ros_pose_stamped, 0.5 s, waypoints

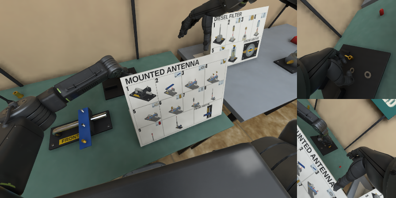R 440 -242 320, 0 1 -100, 91 42 0, 81, tips 13 -10 103, 18 89 104, 3 90 105, -11 90 102, -24 88 86. L 607 -3 32, 0 0 -100, -94 35 0, 15, tips 14 -20 91, 14 -58 92, 5 -37 63, -8 -34 56, -18 -33 50. Base. Head -14 55. Camera 124 -19 512, 56 -14 -82, -24 -97 0
right_pose: {position: {x: 0.4397, y: -0.2424, z: 0.3197}, orientation: {x: -0.537, y: -0.844, z: -0.002, w: 0.003}}
right_gripper: {position: 0.0806}
right_thumb: {thumb_x: 0.0126, thumb_y: -0.0104, thumb_z: 0.1033}
right_index: {index_x: 0.0178, index_y: 0.0890, index_z: 0.1043}
right_middle: {middle_x: 0.0033, middle_y: 0.0896, middle_z: 0.1053}
right_ring: {ring_x: -0.0106, ring_y: 0.0899, ring_z: 0.1022}
right_little: {little_x: -0.0237, little_y: 0.0879, little_z: 0.0858}
left_pose: {position: {x: 0.6070, y: -0.0033, z: 0.0316}, orientation: {x: -0.571, y: 0.821, z: 0.000, w: 0.000}}
left_gripper: {position: 0.0147}
left_thumb: {thumb_x: 0.0142, thumb_y: -0.0201, thumb_z: 0.0910}
left_index: {index_x: 0.0145, index_y: -0.0581, index_z: 0.0917}
left_middle: {middle_x: 0.0052, middle_y: -0.0365, middle_z: 0.0628}
left_ring: {ring_x: -0.0083, ring_y: -0.0335, ring_z: 0.0558}
left_little: {little_x: -0.0180, little_y: -0.0329, little_z: 0.0502}
base: {forward: 0.0000, left: 0.0000, turn_left: 0.000}
head: {pan: -0.243, tilt: 0.958}

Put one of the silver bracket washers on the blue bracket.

right_pose: {position: {x: 0.4394, y: -0.2424, z: 0.3199}, orientation: {x: -0.537, y: -0.844, z: -0.002, w: 0.003}}
right_thumb: {thumb_x: 0.0125, thumb_y: -0.0103, thumb_z: 0.1033}
left_pose: {position: {x: 0.6070, y: 0.0005, z: 0.0010}, orientation: {x: -0.575, y: 0.818, z: 0.001, w: 0.000}}
left_gripper: {position: 0.0148}
left_thumb: {thumb_x: 0.0142, thumb_y: -0.0200, thumb_z: 0.0910}
left_index: {index_x: 0.0145, index_y: -0.0583, index_z: 0.0918}
left_middle: {middle_x: 0.0052, middle_y: -0.0360, middle_z: 0.0624}
left_ring: {ring_x: -0.0089, ring_y: -0.0336, ring_z: 0.0554}
left_little: {little_x: -0.0177, little_y: -0.0329, little_z: 0.0506}
